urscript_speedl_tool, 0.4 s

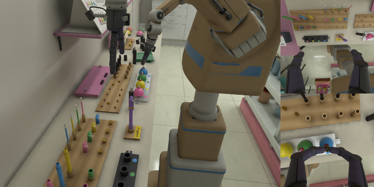R 37 583 1321, -25 97 8, 28 -1 96, 8, tips 0 -13 130, 0 12 131. L -60 268 639, 0 100 0, 10 0 99, 126, tips 0 75 146, 0 -74 147. Base. Camera 677, 2 52 85, 100 -3 0

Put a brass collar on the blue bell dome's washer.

speedl(in_tool([-0.009, -0.001, 0.020, 0.00, 0.00, 0.00]), a=5) # right
rq_move(255) # right
set_thumb([0.000, 0.000, 0.000]) # right
set_index([0.000, 0.000, 0.000]) # right
speedl(in_tool([0.000, 0.000, 0.000, 0.00, 0.00, 0.00]), a=5) # left
rq_move(0) # left
set_thumb([0.000, 0.000, 0.000]) # left
set_index([0.000, 0.000, 0.000]) # left
set_base([0.000, 0.000, 0.000])
